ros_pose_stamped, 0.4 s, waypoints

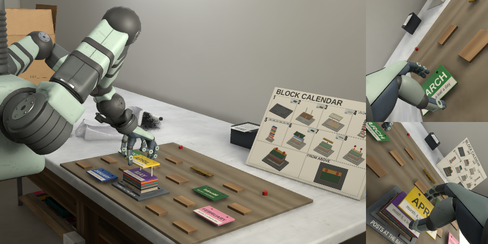R 461 -1 102, 2 -2 -100, 100 -3 3, 55, tips 12 3 105, 20 70 105, 6 70 106, -8 35 49. L 603 261 33, 1 1 -100, -100 1 -1, 66, tips 13 0 104, 20 -79 105, 5 -78 105, -8 -34 55. Base. Camera -303 -1130 566, 61 75 -25, 78 -62 4
right_pose: {position: {x: 0.4609, y: -0.0012, z: 0.1025}, orientation: {x: 0.719, y: 0.695, z: 0.002, w: 0.016}}
right_gripper: {position: 0.0547}
right_thumb: {thumb_x: 0.0123, thumb_y: 0.0029, thumb_z: 0.1046}
right_index: {index_x: 0.0202, index_y: 0.0698, index_z: 0.1055}
right_middle: {middle_x: 0.0056, middle_y: 0.0705, middle_z: 0.1056}
right_ring: {ring_x: -0.0081, ring_y: 0.0350, ring_z: 0.0487}
left_pose: {position: {x: 0.6028, y: 0.2614, z: 0.0335}, orientation: {x: -0.705, y: 0.710, z: -0.001, w: 0.006}}
left_gripper: {position: 0.0661}
left_thumb: {thumb_x: 0.0129, thumb_y: 0.0002, thumb_z: 0.1044}
left_index: {index_x: 0.0199, index_y: -0.0786, index_z: 0.1052}
left_middle: {middle_x: 0.0052, middle_y: -0.0784, middle_z: 0.1052}
left_ring: {ring_x: -0.0082, ring_y: -0.0341, ring_z: 0.0550}
base: {forward: 0.0000, left: 0.0000, turn_left: 0.000}

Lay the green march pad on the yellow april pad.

right_pose: {position: {x: 0.4602, y: 0.0040, z: 0.0924}, orientation: {x: 0.719, y: 0.695, z: 0.004, w: 0.015}}
right_gripper: {position: 0.0395}
right_thumb: {thumb_x: 0.0133, thumb_y: 0.0099, thumb_z: 0.1046}
right_index: {index_x: 0.0198, index_y: 0.0663, index_z: 0.1053}
right_middle: {middle_x: 0.0046, middle_y: 0.0675, middle_z: 0.1046}
right_ring: {ring_x: -0.0081, ring_y: 0.0346, ring_z: 0.0494}
left_pose: {position: {x: 0.6024, y: 0.2600, z: 0.0229}, orientation: {x: -0.704, y: 0.710, z: -0.002, w: 0.008}}
left_gripper: {position: 0.0514}
left_thumb: {thumb_x: 0.0130, thumb_y: -0.0077, thumb_z: 0.1044}
left_index: {index_x: 0.0199, index_y: -0.0690, index_z: 0.1051}
left_middle: {middle_x: 0.0051, middle_y: -0.0707, middle_z: 0.1052}
left_ring: {ring_x: -0.0081, ring_y: -0.0341, ring_z: 0.0551}
base: {forward: 0.0000, left: 0.0001, turn_left: 0.000}
